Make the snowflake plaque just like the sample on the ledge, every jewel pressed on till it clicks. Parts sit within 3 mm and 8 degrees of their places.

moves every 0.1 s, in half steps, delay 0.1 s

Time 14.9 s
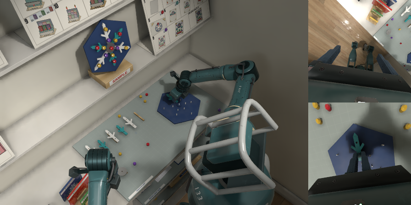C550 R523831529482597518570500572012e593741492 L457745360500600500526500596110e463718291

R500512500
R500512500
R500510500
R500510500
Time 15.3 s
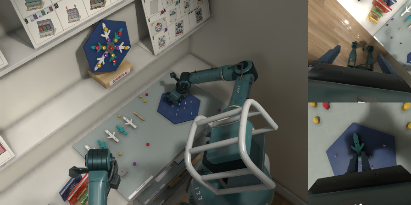C550 R523834529482597518570500572012e592742492 L457745360500600500526500596110e463718291

R500508500
hold
hold
R500500500500500500514
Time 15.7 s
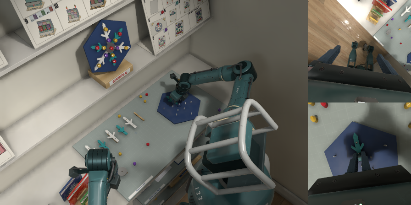C550 R523835529482597518570500572012e591742492 L457745360500600500526500596110e463718291

R500500500500500500506
hold
hold
hold
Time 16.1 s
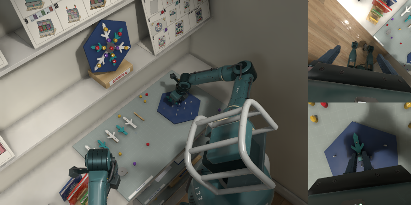C550 R523835529482597518570500572018e591742492 L457745360500600500526500596110e463718291

hold
R500486500
R500474500
R500466500
R494468494
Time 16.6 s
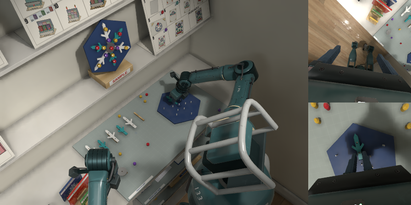C550 R523832529482597518570500572018e592741492 L457745360500600500526500596110e463718291

R473478481
R450490467500500500513
R425498451
R409500440
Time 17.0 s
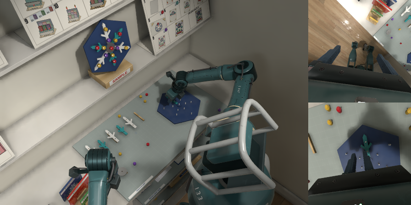C550 R516828523482597518570500572026e591742492 L457745360500600500526500596110e463718291

R402500432
R402500432
R404500431
R402500432
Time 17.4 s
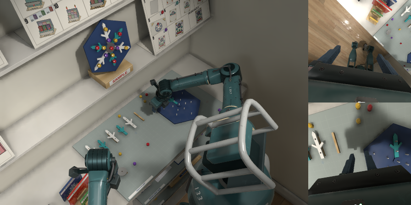C550 R495828509482597518570500572031e578748496 L457745360500600500526500596110e463718291

R403500434498500501500e410526502
R408500438
R422506446
R440516457
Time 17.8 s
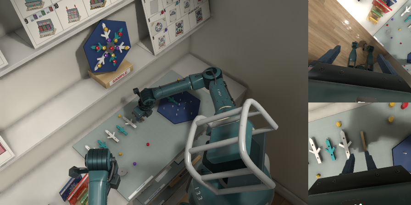C550 R477828497481597518570500572031e559754496 L457745360500600500526500596110e463718291

R464518475
R484516489
R494512497
hold
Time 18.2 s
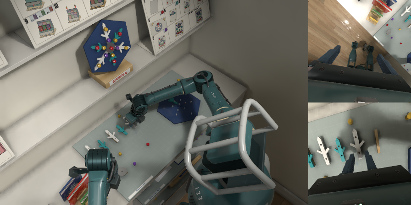C550 R468831490482597518570500572031e550758494 L457745360500600500526500596110e463718291

R500502500
hold
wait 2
R501506502
R503510501502500499493
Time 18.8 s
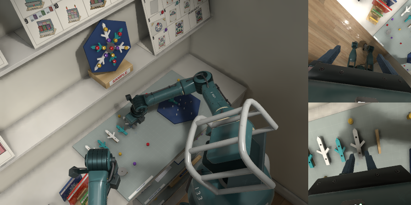C550 R468832490481597518570500572031e549759494 L457745360500600500526500596110e463718291

R502514499
R500516500
R500514500
R500508500
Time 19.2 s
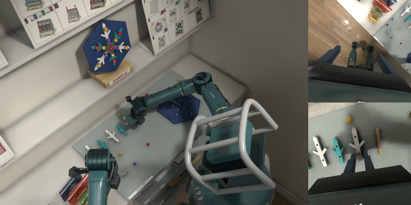C550 R468835490482597519570499572024e549759494 L457745360500600500526500596110e463718291

hold
hold
R500500500500500500476
hold
hold
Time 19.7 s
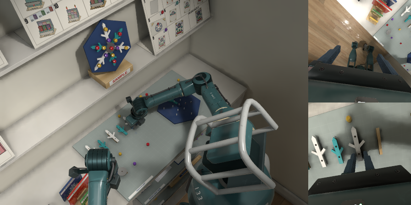C550 R468836490482597519570499572021e549760494 L457745360500600500526500596110e463718291

hold
hold
hold
R500486500
R501470502
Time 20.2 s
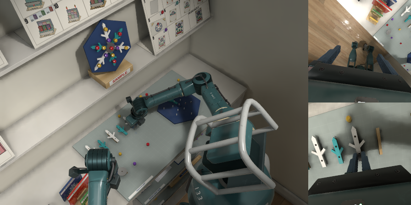C550 R468836490482597519570499572012e549760494 L457745360500600500526500596110e463718291

R510460506500494500500
R524464514500486500500
R549476529500472500500
R575490544500458500500
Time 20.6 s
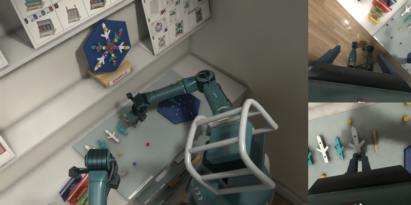C550 R471829492481597518566499575012e553757495 L457745360500600500526500596110e463718291

R591500553500448500500
R598500556500444500500
R599500558499444498500
R599500558499444498500
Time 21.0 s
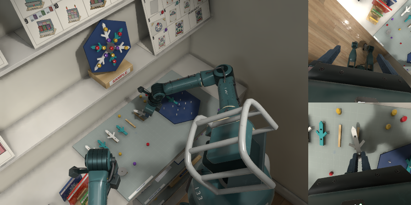C550 R489827502475596510535500593012e574750496 L457745360500600500526500596110e463718291

R596502557500444500500
R592502555500444500500
R581500547502452499500
R567502539502460499500
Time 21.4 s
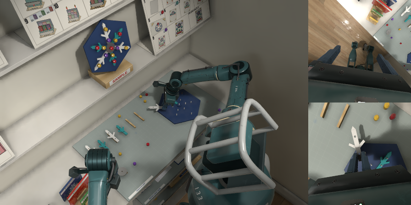C550 R509828515474597498496501600012e588743493 L457745360500600500526500596110e463718291

R546506527500472500500e516498495
R528508516500484500500e510504497
R511508507502492499500
R505510501
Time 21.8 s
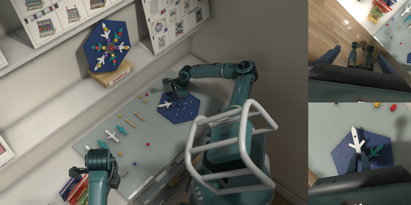C550 R520828521475596493474500597012e593741492 L457745360500600500526500596110e463718291

hold
R500504500
hold
hold
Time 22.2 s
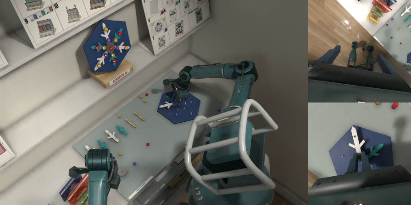C550 R521830521475597493473500596012e592742492 L457745360500600500526500596110e463718291

hold
R500502500
R499506498
R499510498
R500512500
R500512500
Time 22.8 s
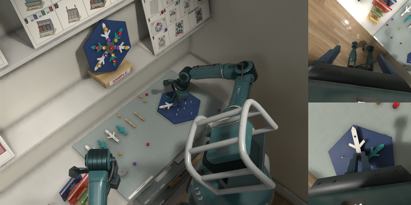C550 R521831521475597493473500596012e592742492 L457745360500600500526500596110e463718291

R500510500
R501510502
R501510502
R500512500
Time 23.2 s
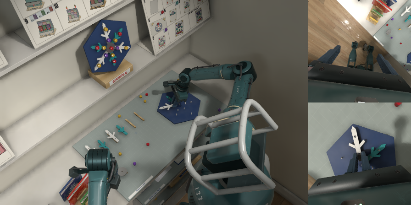C550 R521833521475597493473500596012e591742492 L457745360500600500526500596110e463718291

R499512498
R499508498
R500504500
hold
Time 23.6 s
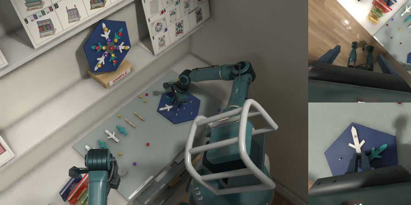C550 R521836521475597493473500596012e590743493 L457745360500600500526500596110e463718291

hold
R500500500500500500514
R500500500500500500506
hold
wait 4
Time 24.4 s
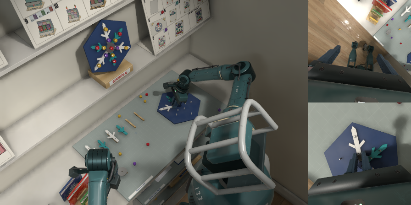C550 R521836521475597493473500596017e590743493 L457745360500600500526500596110e463718291

hold
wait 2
R500486500
R500472500
R499464498
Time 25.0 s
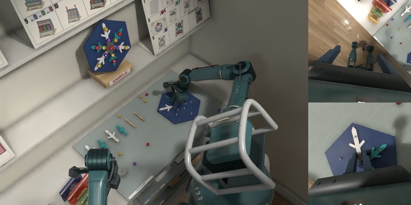C550 R521834521475597493473500596018e590743493 L457745360500600500526500596110e463718291

R494466497500504500500
R468478482498514501500
R441492463498526501513
R414498444500540500500
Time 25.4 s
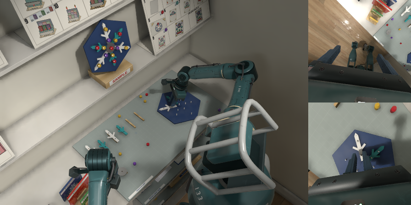C550 R516828518474597495480500598018e592741492 L457745360500600500526500596110e463718291

R398500432500550500500
R389500429500552500500
R386500428498554501500
R387498430498554501500e402536511
